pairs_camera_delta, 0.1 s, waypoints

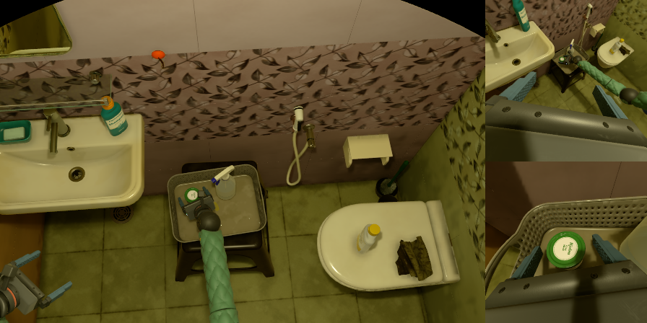R -203 137 2027, -37 -44 82, 90 -40 19, 97. L -494 282 1286, 46 -29 84, 75 63 -20, 110. Camera 2414, 1 -41 -91

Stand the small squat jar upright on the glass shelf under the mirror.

R: position x=-1 y=-1 z=+2 rotation rx=+0.0 ry=+0.1 rz=+0.0 grip=-15 | L: position x=+0 y=+0 z=+0 rotation rx=+0.1 ry=+0.0 rz=+0.0
